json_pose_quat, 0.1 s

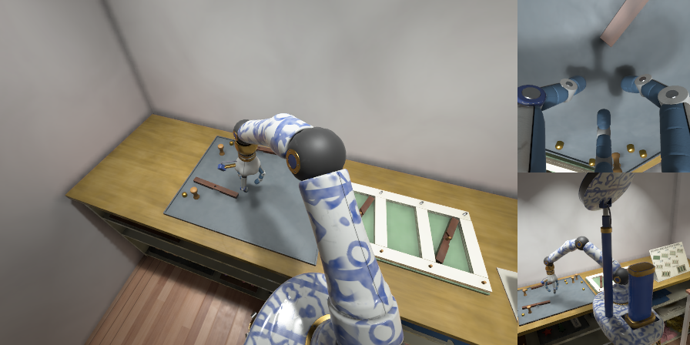R 472 378 94, -1 0 -100, 100 6 -1, 47, tips 0 -32 146, 27 16 146, -27 16 146. Base. Camera 12 176 773, 60 21 -78, 33 -94 0
{"arm": {"position": [0.472, 0.378, 0.094], "rotation": [0.004, -0.686, -0.727, 0.004], "gripper": 0.047, "thumb": [0.000, -0.032, 0.146], "index": [0.027, 0.016, 0.146], "middle": [-0.027, 0.016, 0.146]}, "base": [0.000, 0.000, 0.000]}

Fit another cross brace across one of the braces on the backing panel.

{"arm": {"position": [0.465, 0.432, 0.089], "rotation": [0.004, -0.714, -0.700, -0.002], "gripper": 0.046, "thumb": [0.000, -0.031, 0.146]}}
